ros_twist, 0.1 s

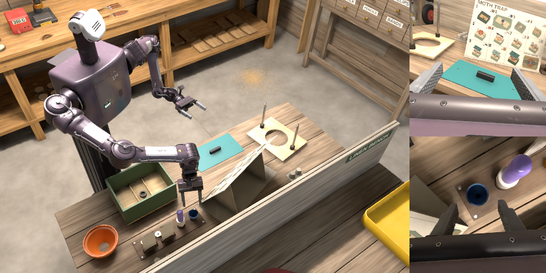R 562 -54 825, 27 -33 -91, -76 -65 0, 64. L 278 435 864, 98 -18 -7, -17 -97 15, 110. Base. Camera 1095 -784 2231, -36 58 -73, 85 53 -1

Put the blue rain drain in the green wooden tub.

right_twist: {linear: {x: 0.042, y: -0.037, z: -0.113}, angular: {x: 0.00, y: 0.00, z: 0.00}}
right_gripper: {position: 0.064}
left_twist: {linear: {x: 0.000, y: 0.000, z: 0.000}, angular: {x: 0.00, y: 0.00, z: 0.00}}
left_gripper: {position: 0.110}
cmd_vel: {linear: {x: 0.000, y: 0.000}, angular: {z: 0.00}}
